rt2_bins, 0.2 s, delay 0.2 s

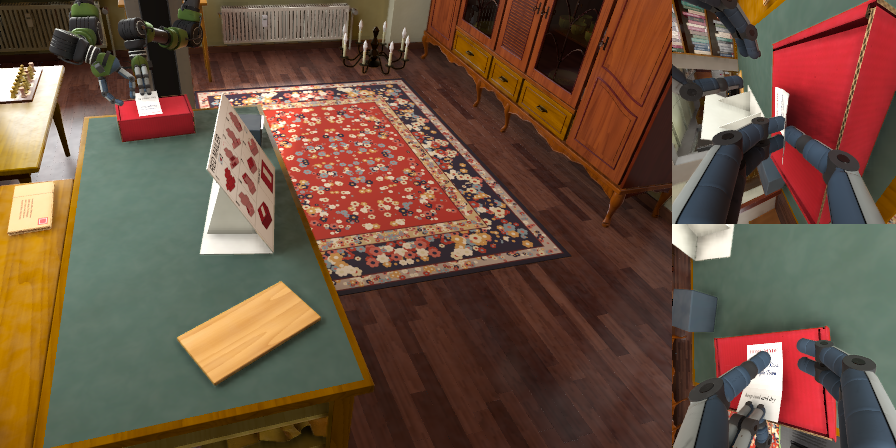R 742 -117 144, 31 41 -86, 11 -91 -40, 28, tips 0 -23 145, 12 22 147, -12 22 147. L 646 -58 117, 88 10 -47, -47 -1 -88, 0, tips 0 8 145, 12 -6 146, -12 -4 146. Base. Camera 2513 91 942, -75 24 -61, 26 96 6

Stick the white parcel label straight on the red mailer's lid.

0 126 148 121 128 128 128 197 128 128 128 128 128 128 128 128 128 128 128 128 128 128 128 255 128 128 128 128 128 128 128 128 128 128 128 128
